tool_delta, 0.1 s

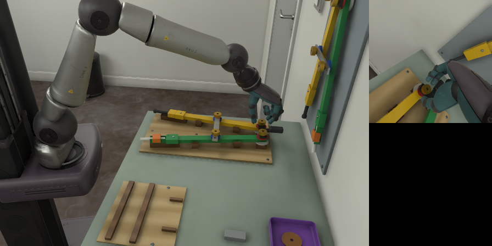R 235 525 832, -1 100 -1, 99 1 15, 34, tips 15 22 124, 24 71 125, 6 71 125, -10 41 64, -22 40 58. Base. Camera 593, 0 54 84, 100 1 0

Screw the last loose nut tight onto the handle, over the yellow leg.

R498500500499501444501t500500500i500500500m500501500r500500501l500500501 B500500500
